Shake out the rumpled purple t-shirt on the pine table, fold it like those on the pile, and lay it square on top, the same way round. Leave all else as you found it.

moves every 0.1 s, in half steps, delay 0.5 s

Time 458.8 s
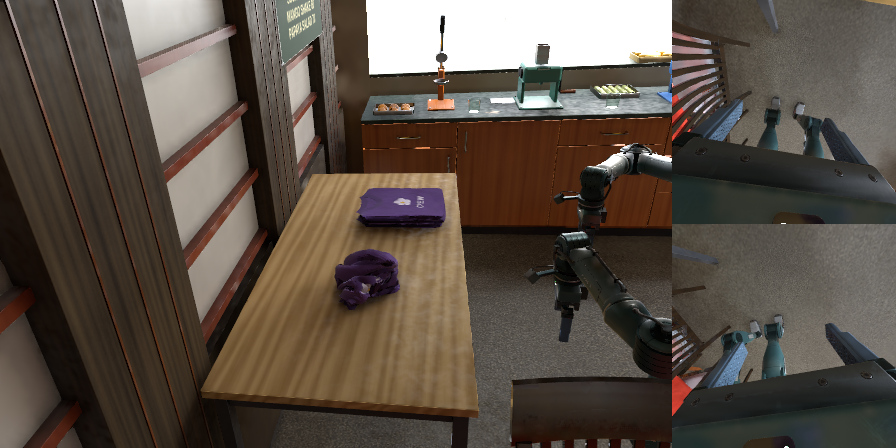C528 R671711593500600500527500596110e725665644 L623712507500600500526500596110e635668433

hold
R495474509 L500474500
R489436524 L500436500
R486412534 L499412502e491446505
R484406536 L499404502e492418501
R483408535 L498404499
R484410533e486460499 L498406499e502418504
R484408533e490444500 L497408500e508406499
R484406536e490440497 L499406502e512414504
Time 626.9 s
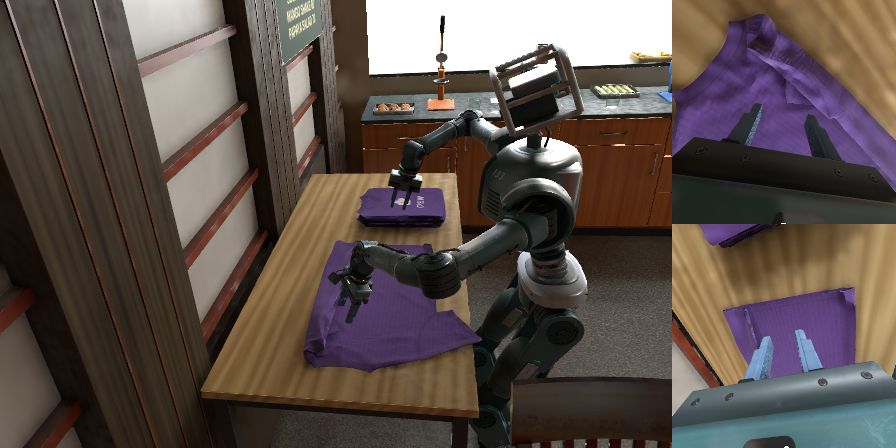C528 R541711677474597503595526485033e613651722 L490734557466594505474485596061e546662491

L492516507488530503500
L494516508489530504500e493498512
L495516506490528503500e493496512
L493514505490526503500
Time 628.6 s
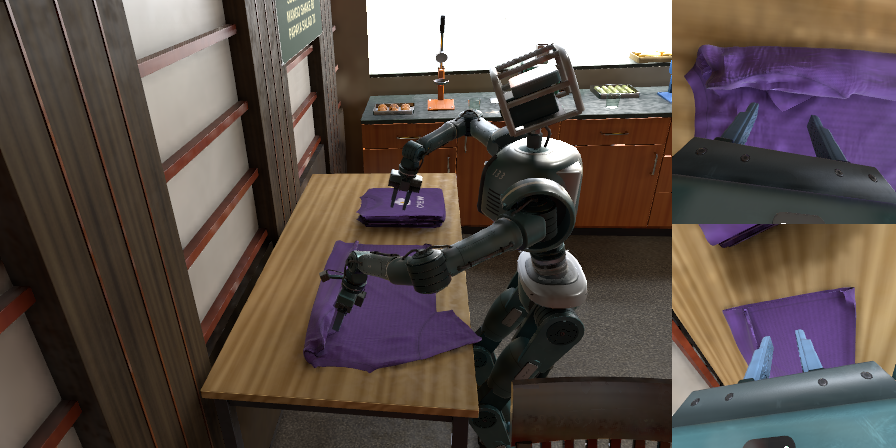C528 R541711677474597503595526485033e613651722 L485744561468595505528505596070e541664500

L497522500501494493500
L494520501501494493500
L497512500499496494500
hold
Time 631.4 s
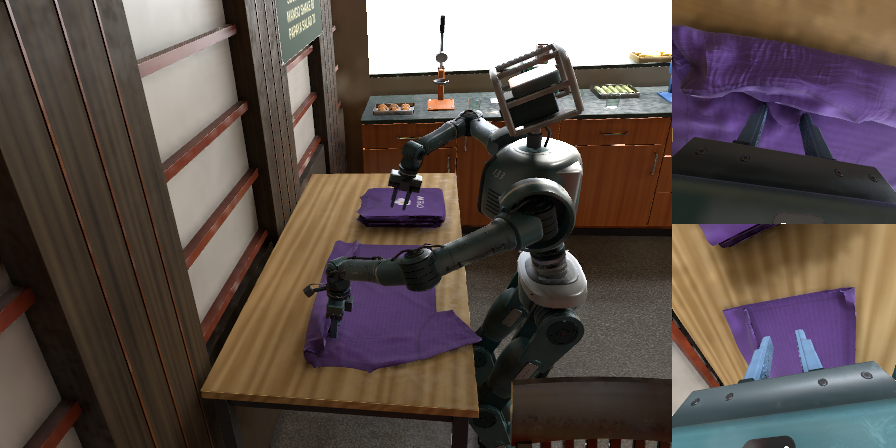C528 R541711677474597503595526485033e613651722 L482752561487599502515500599043e538670510

L500500500500500500497
hold
L500500500500500500497
hold
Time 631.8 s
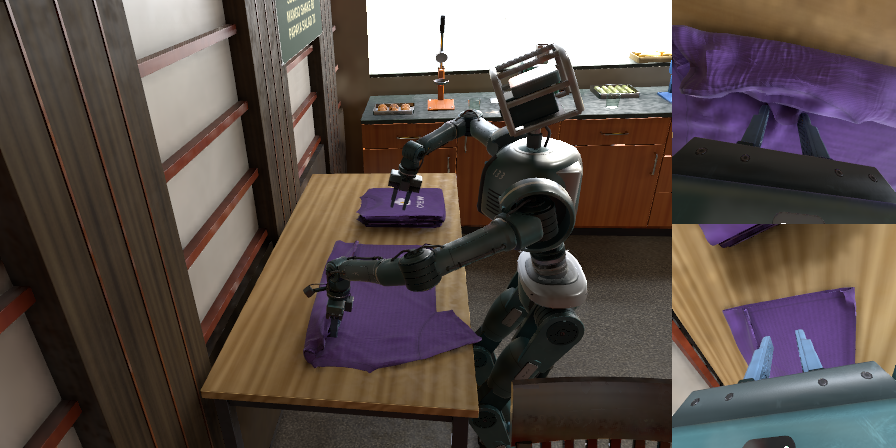C528 R541711677474597503595526485033e613651722 L482752561487599502515500599038e538670510

L500500500500500500497
hold
L498500499500500500497
hold
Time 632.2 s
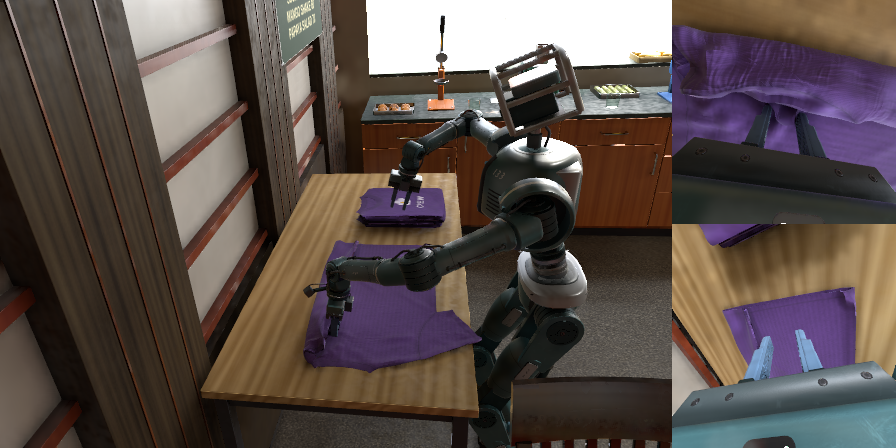C528 R541711677474597503595526485033e613651722 L482752562487599502515500599032e538670510

L500500500500500500497
hold
L500502500500500500497
hold
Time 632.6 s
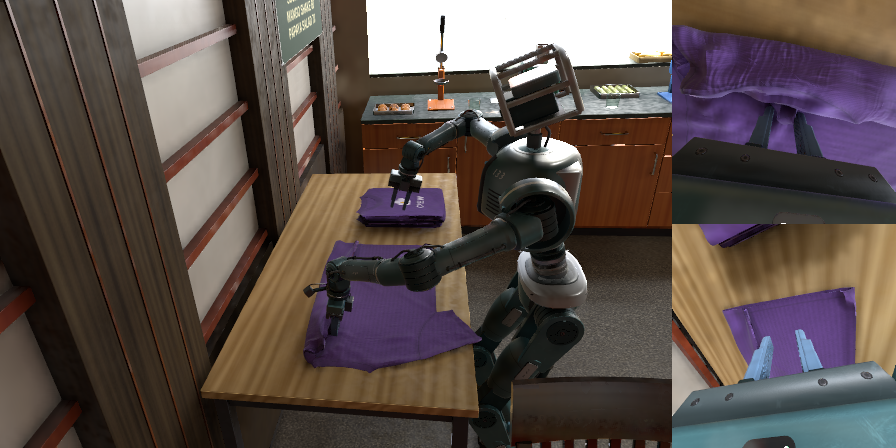C528 R541711677474597503595526485033e613651722 L482752562487599502515500599026e538670510

L500500500500500500497
hold
L500500500500500500497
hold
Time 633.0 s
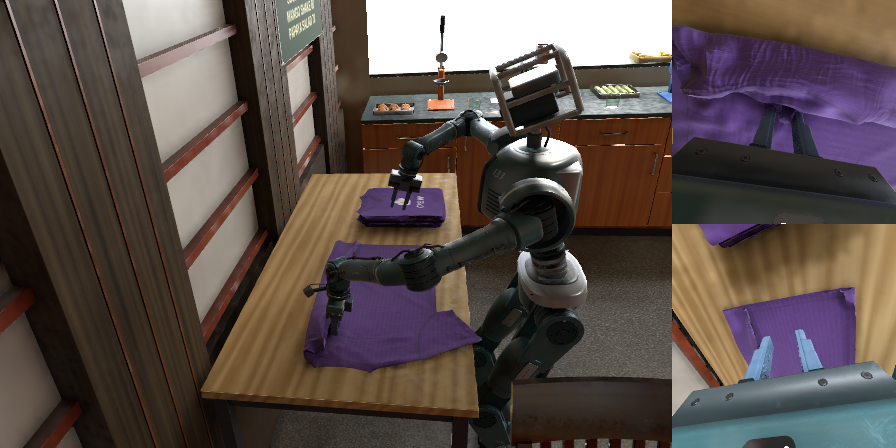C528 R541711677474597503595526485033e613651722 L482752561487599502515500599020e538670510

L500500500500500500497
hold
L500500500500500500497
hold
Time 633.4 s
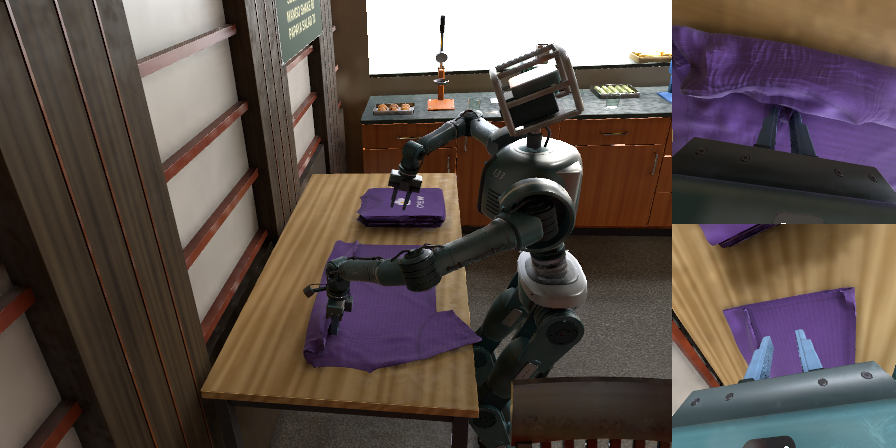C528 R541711677474597503595526485033e613651722 L482752561487599502515500599015e538670510

L500500500500500500497
hold
hold
hold
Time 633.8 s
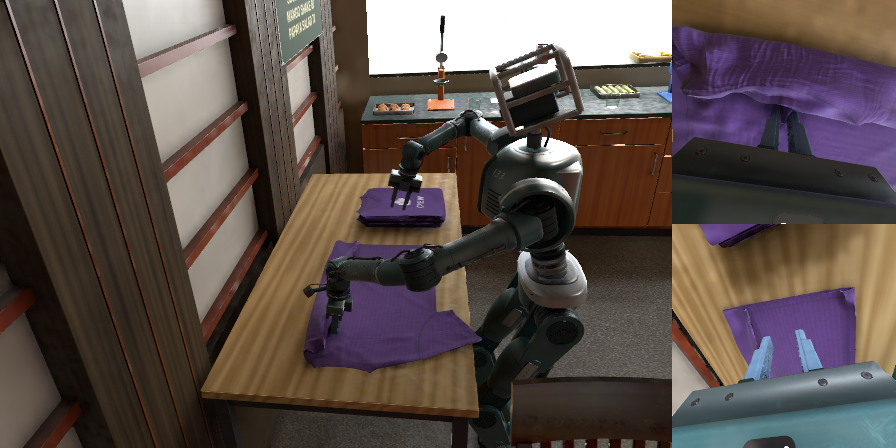C528 R541711677474597503595526485033e613651722 L482752561487599502515500599009e538670510

hold
L508492499500500503490
L517484498501500506500
L518482496
L521484496499500504500e504482478
L524486496501500506500e507480472
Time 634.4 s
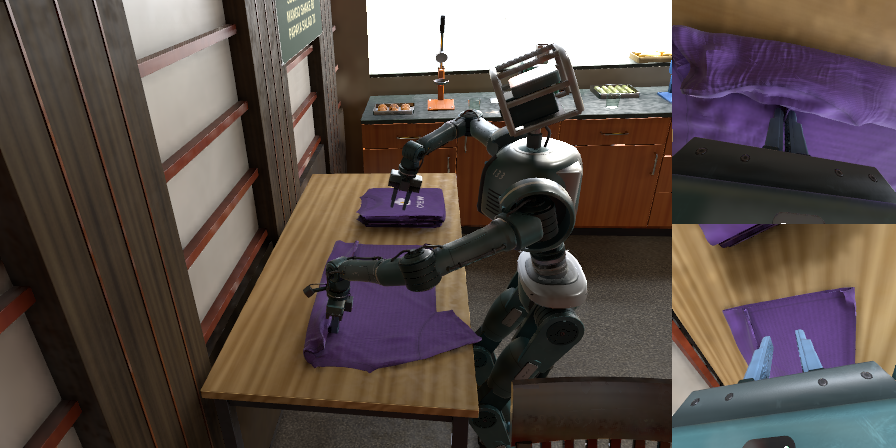C528 R541711677474597503595526485033e613651722 L482752561487599502515500599005e538670510

Re497494498 L527488495502500507500
L529490495502500507500
L529490495501500506500
L529492495499500507500
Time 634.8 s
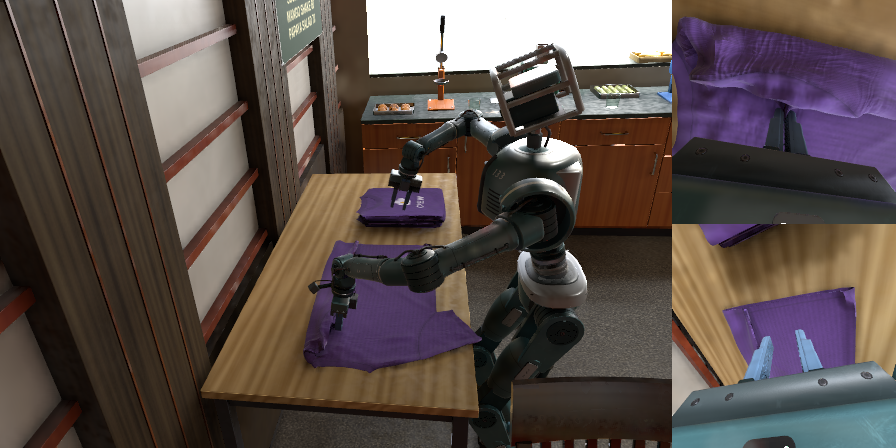C528 R541711677474597503595526485033e613651722 L486749561483598502515500599004e539667505

L529492495499500507500
L529496495501500506500
L525500497501500506500
L525504497501500506500
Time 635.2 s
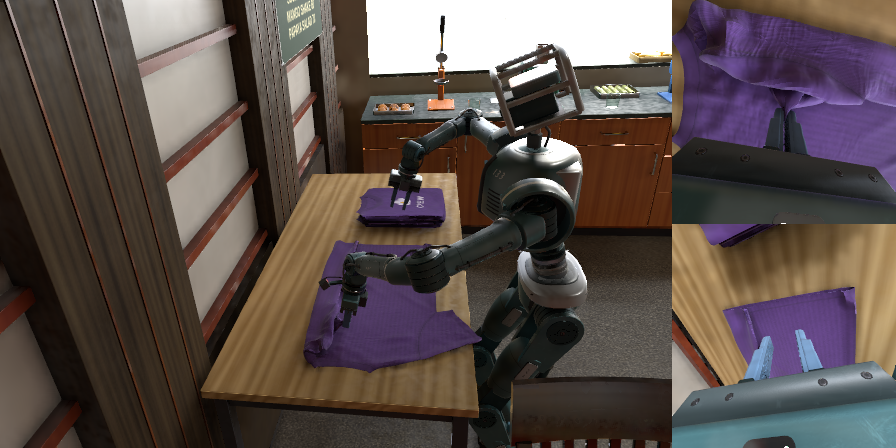C528 R541711677474597503595526485033e613650722 L491746560478597504515500599004e541664500

L527504495501500506500
L525504494502500504500
L527504495502500504500
L527502495501500506500
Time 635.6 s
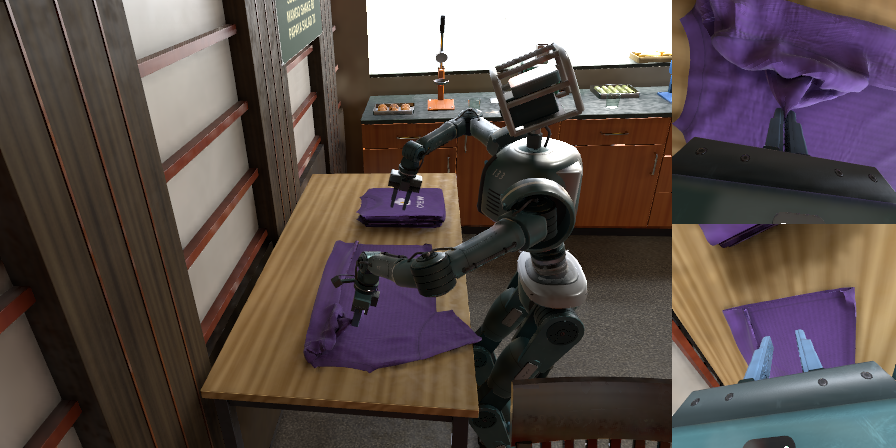C528 R541711677474597503595526485033e613650722 L498745559473596504515500599004e543663495

L522502497501500506500
L514502498
hold
hold
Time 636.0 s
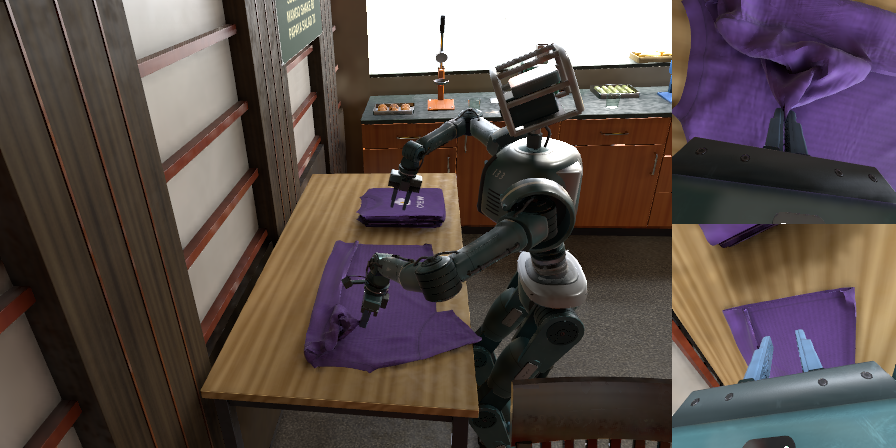C528 R541711677474597503595526485033e613650722 L503746558469595505515500599004e546664491

L500500500
L503500500
L511502499
L521504496498502499500
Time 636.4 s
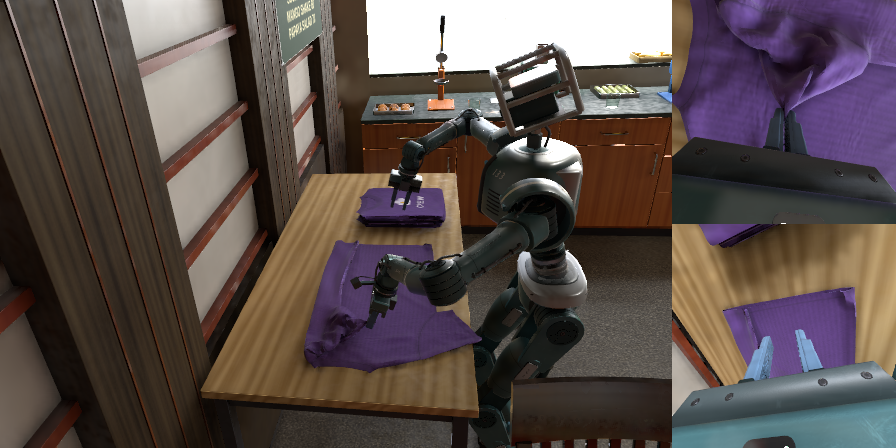C528 R541711677474597503595526485033e613650722 L507746557466594505515500599004e548665489

L526506493500502497500
L528506494500500497500
L527506495500500497500
L524506496500500497500e502498497
L515504497500500497500
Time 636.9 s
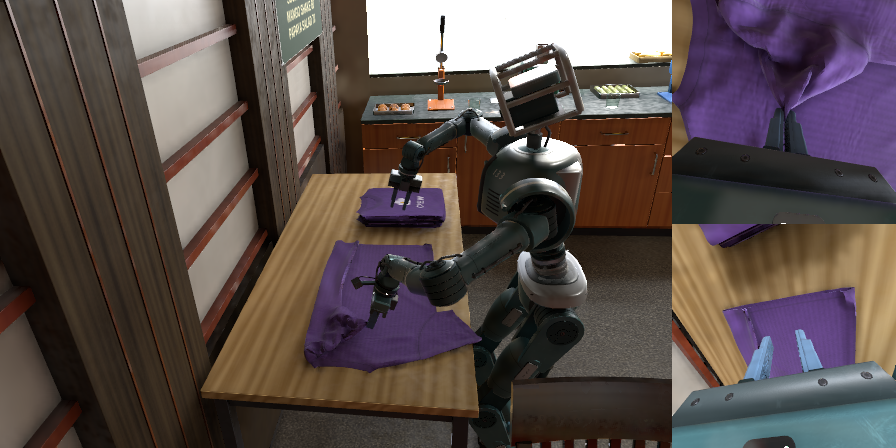C528 R541711677474597503595526485033e613650722 L509746557466594505515500599004e548665488

hold
hold
hold
hold
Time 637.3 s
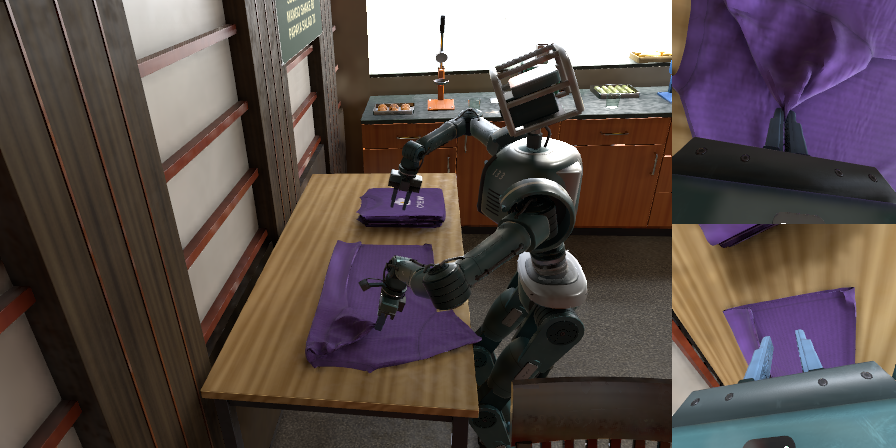C528 R541711677474597503595526485033e613650722 L514747556468595505516500599004e550666486

hold
L500510500498500496500
L498518499498500493500
hold
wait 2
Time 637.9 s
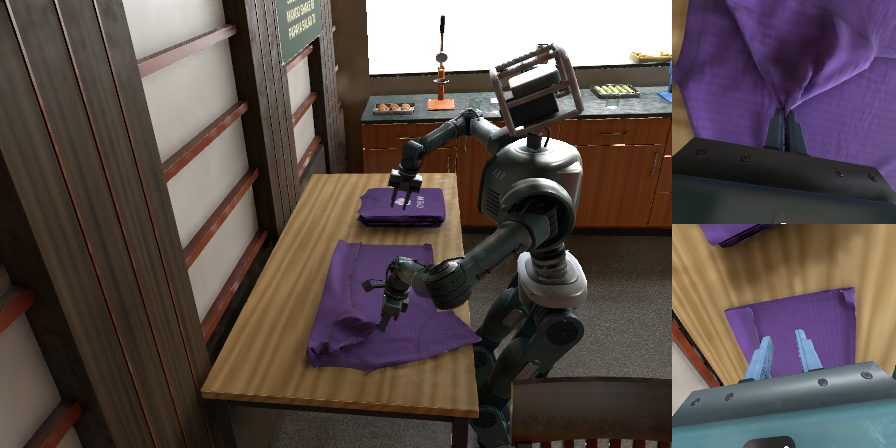C528 R541711677474597503595526485033e613650722 L516748556469595505516500599004e550665486

hold
L500502500500500500529
hold
hold
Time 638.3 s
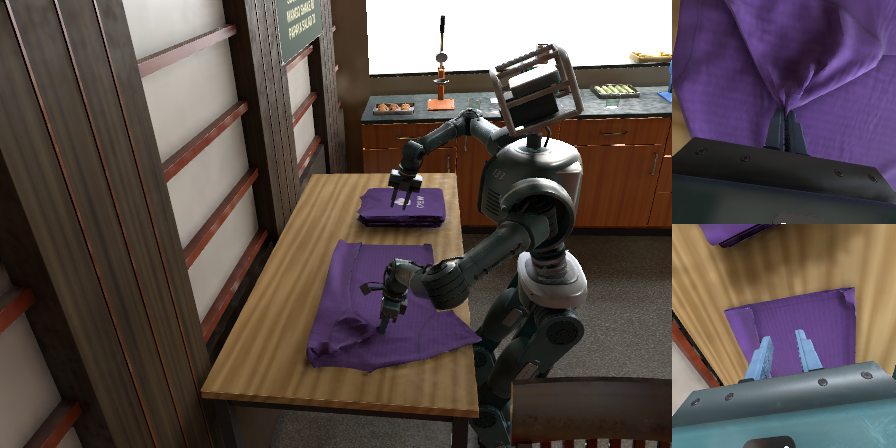C528 R541711677474597503595526485033e613650722 L516750556472596504516500599004e549666487

hold
hold
hold
hold
hold
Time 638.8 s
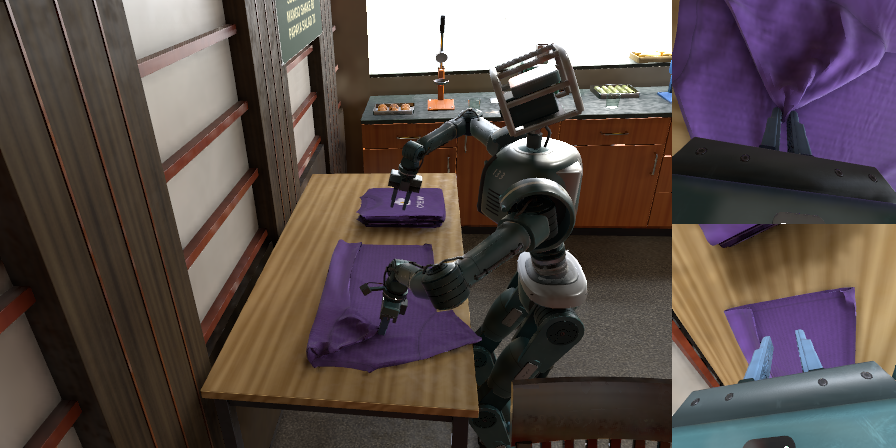C528 R541711677474597503595526485033e613650722 L516751556472596504516500599015e549666487

hold
L508480499500500497522
L517462498499500494500
L518456496499498494500
L519460495499500494500
L518466496498512496500
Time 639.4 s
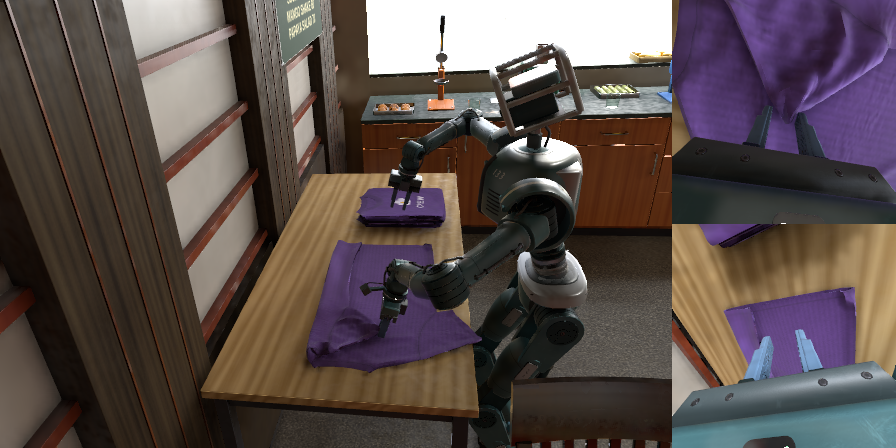C528 R541711677474597503595526485033e613650722 L516751556472596504516500599033e549666487

L518474496497524495500e505478491
L515478494494530495500e502474494
L515478494494530495500e504482495
L518478494492530494500
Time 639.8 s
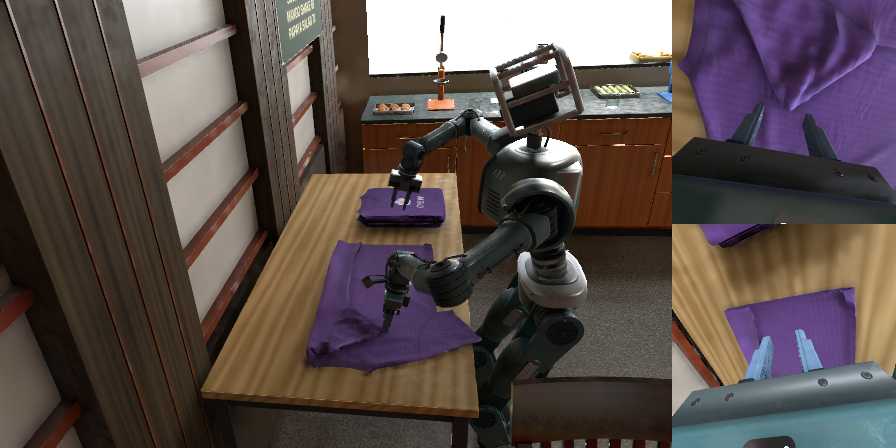C528 R541711677474597503595526485033e613650722 L520743555476597504515500599055e550663485

L518480494494530495500
L515478494494528495500
L515478494494528495500
L515478494494530495500
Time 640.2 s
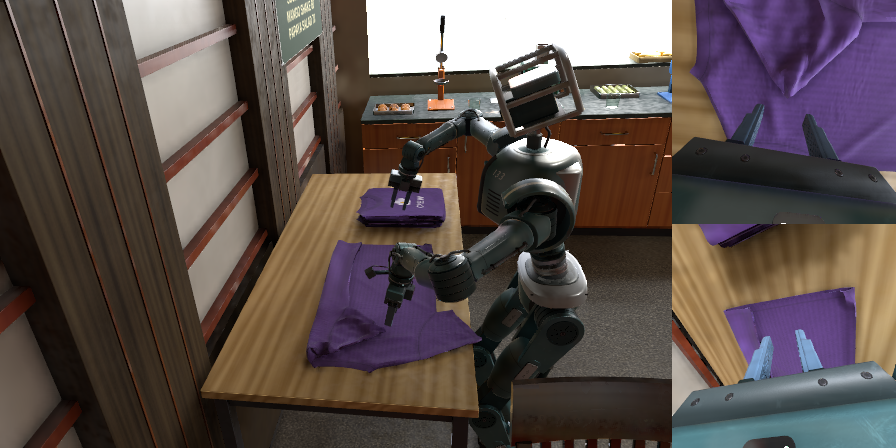C528 R541711677474597503595526485033e613650722 L523737554480598504533503594055e551658483

L515478494495530493500
L515478494495530493500
L516478492494530495500
L518482494495530496500
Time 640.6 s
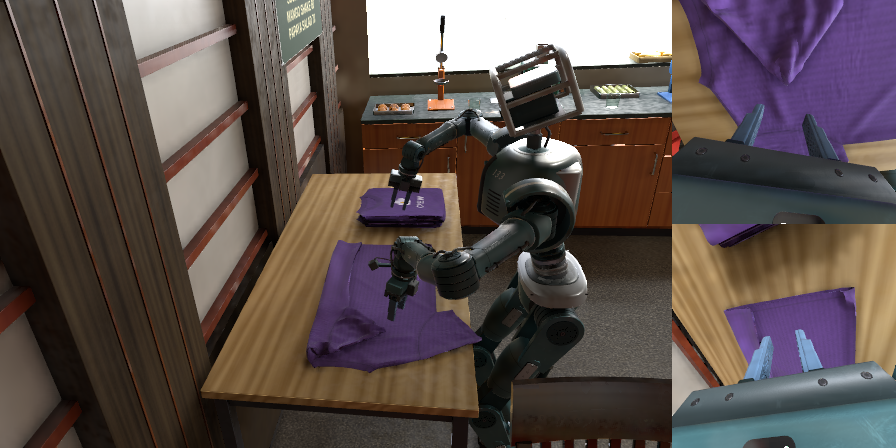C528 R541711677474597503595526485033e613650722 L527732552484599503553506584055e553655481

L518486494498532496500e508484493
L518488494498532496500e508486493
L518488494497534495500
L518488494497534495500
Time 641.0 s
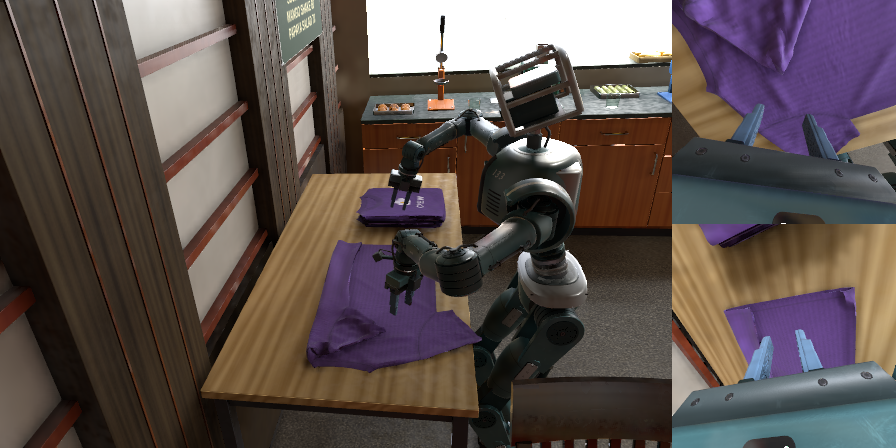C528 R541711677474597503595526485033e613650722 L531727551489599502572506569055e554653479

L517486495498532496500
L518486494498532496500
L518486494498534496500
L518488494498534496500
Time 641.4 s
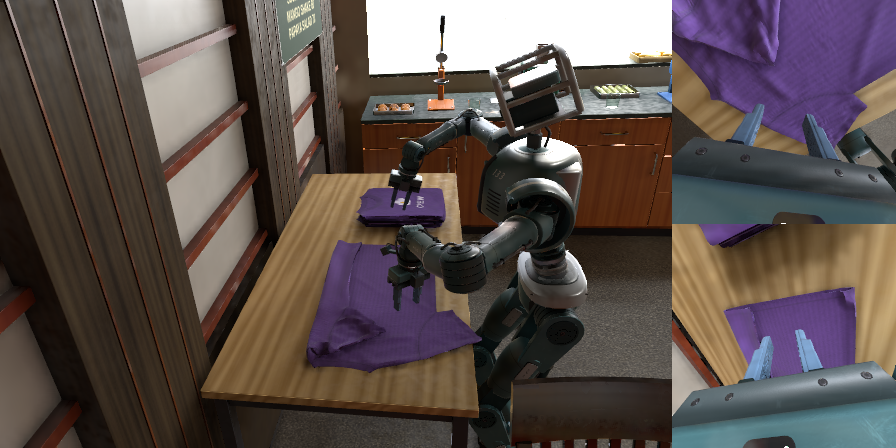C528 R541711677474597503595526485033e613650722 L535724550493600502587505549055e556650478

L516488492497534498500
L516486492497534498500
L518488494498530496500
L511494496498518496500
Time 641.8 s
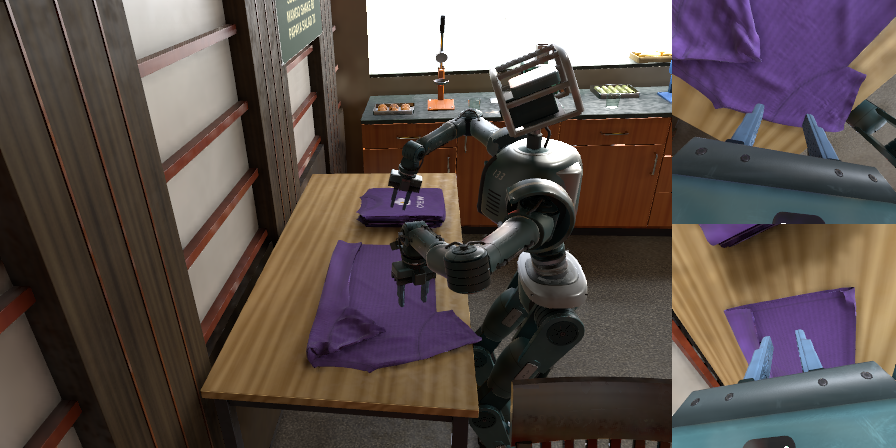C528 R541711677474597503595526485033e613650722 L539721548496600502597503525055e557649476

hold
hold
hold
hold
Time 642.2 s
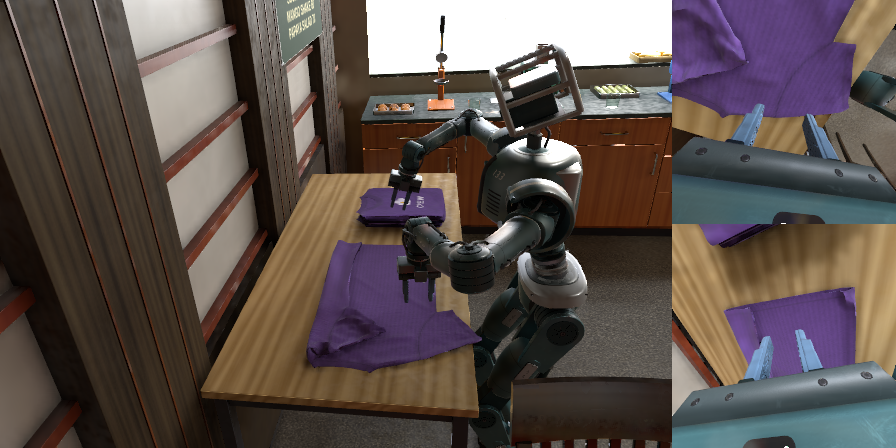C528 R541711677474597503595526485033e613650722 L542718547499600500600501499055e559648475

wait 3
L500498500
R500490500e498488499 L500490500e500484500
R500476500e498472499 L500476500e500468500
R500460500e498464499 L500462500e501462498
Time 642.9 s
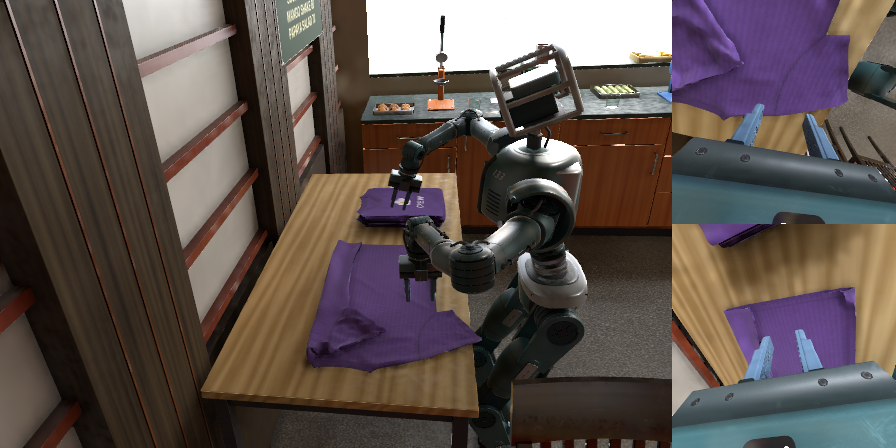C528 R541711677474597503595526485033e613650722 L543717546500600500600500494055e560648474

R500454500e500464500 L500454500e501462498
R500456500e500460500 L500454500e501460498
R500460500e498460499 L500460500e501460498
R500468500e498466499 L500470500e500468500
R500482500e497474500 L500482500e499474502
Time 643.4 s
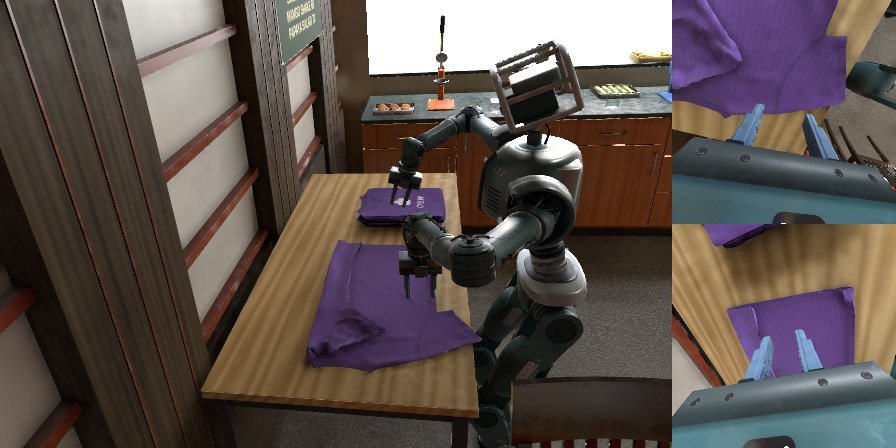C528 R541707677474597503595526485033e613647722 L543713546500600500600500494055e560644475

Re497484500 Le497484500
hold
hold
hold
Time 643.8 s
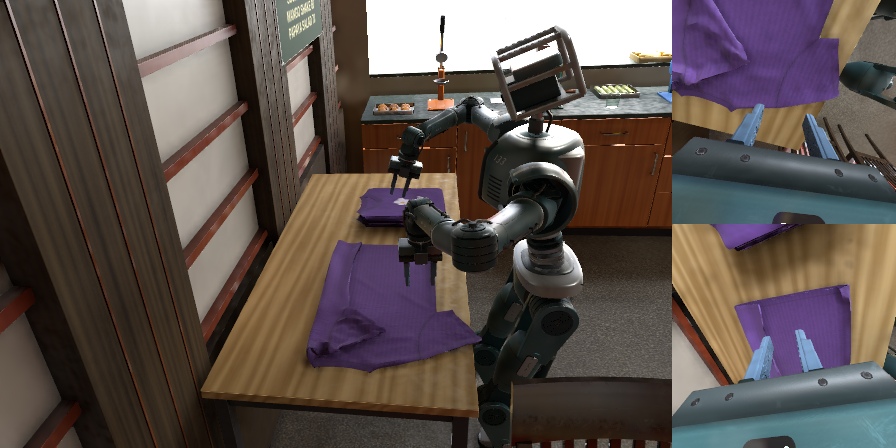C528 R541697677474597503595526485033e613639722 L543704546500600500600500494055e560635474

hold
R518530499501500496514 L520526503500498500505
R535562497500500490500 L539552505500494497500
R541574497499500489500 L545562507500494497500
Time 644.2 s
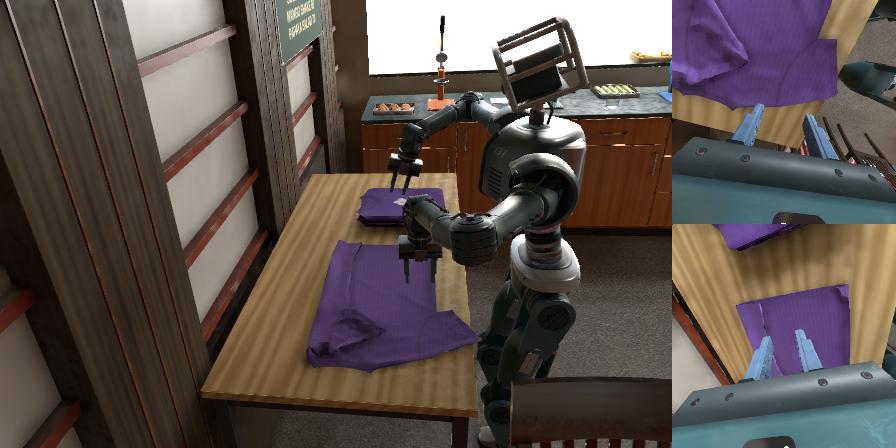C528 R541696677474597503595526485033e612635722 L543702546500600500600500494055e559632475

R540576498499500489500 L545562507500494497500
R540574498497500490500 L545562507500492497500
R539572495497500490500 L543562506498492496500
R539574495499500489500 L545562507499494494500e484532518
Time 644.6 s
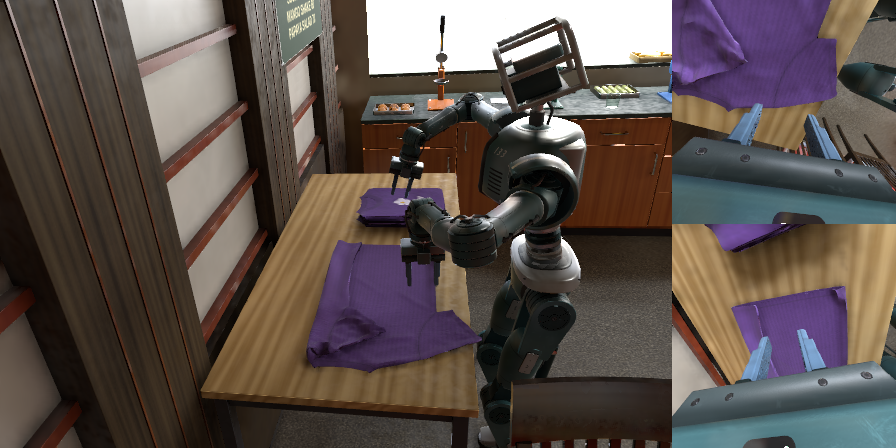C528 R544701677477597504596523485042e613636722 L546706547501600500600499495060e559633475

R538572497499500489500e490514497 L542560508500494497500e484534520
R540572498499502489500e487512497 L542560508500494497500e488540519
R538568497499500492500e488516496 L543558506500492497500e490540520
R528552497498500493500 L535548504500494500500e494536518
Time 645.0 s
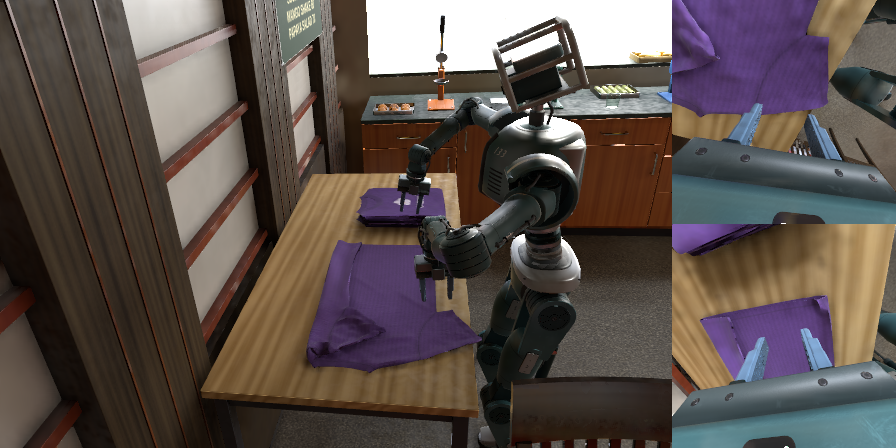C528 R553717676485599502598515485047e614640722 L556720548503600499600497501060e556640477

R514532498499500494500 L523534506502498504500
R508524499 L519528505502498504500
R507522498500500497500 L520526503500498503500
R508522499498500496500 L520526503499498504500
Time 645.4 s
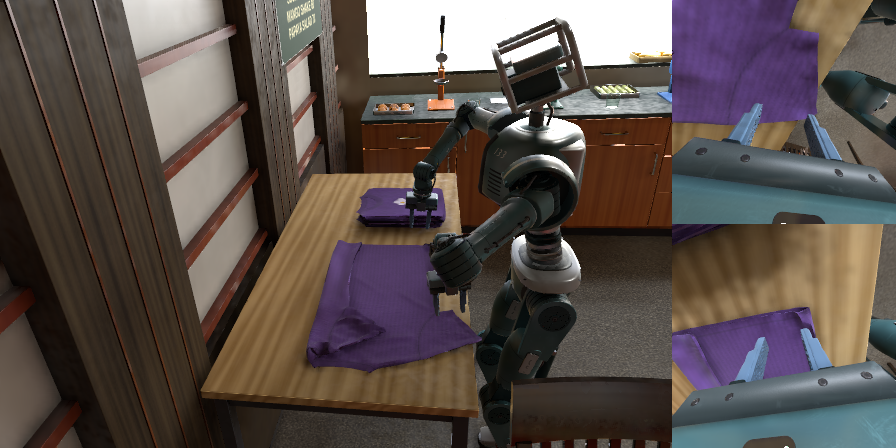C528 R561734676493600501599507484047e612644721 L566734550506600499600494506060e553648482

R508524499 L520526503501498506500
R507524498500500497500 L519526502501498506500
R507522498500500497500 L519524502502498504500
R506512499 L510516503
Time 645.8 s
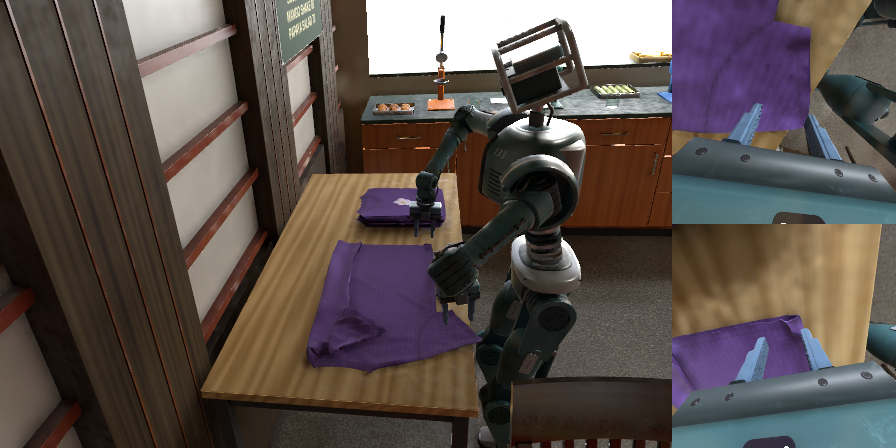C528 R565741675497600501599503485047e610646721 L571742551504600500600496508060e552656485

hold
R500500500 L500500500
hold
hold
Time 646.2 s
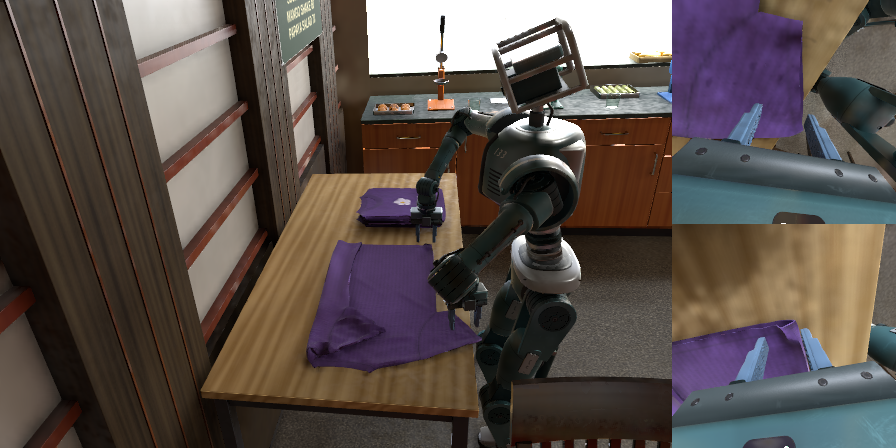C528 R566747675499600500599501485047e608649720 L576748552500600500599500510060e552662487

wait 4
R500506500 L497504508499492502495
R500510500 L495508516497482500500
R500512500 L492508519498480499500
R500512500 L494508521500480500500
R500512500 L492508519500480500500
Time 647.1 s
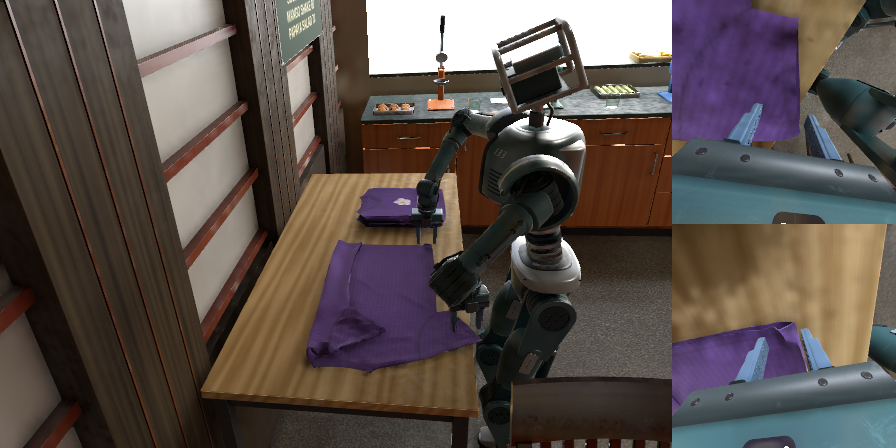C528 R567748675500600500599500485047e608649720 L577749552500600501599500510060e553664487

R500510500500500497500 L495508516500482500500
R500510500 L497506510500488500500
R500508500500500500500 L499506504500496500500
R500508500 L500508500
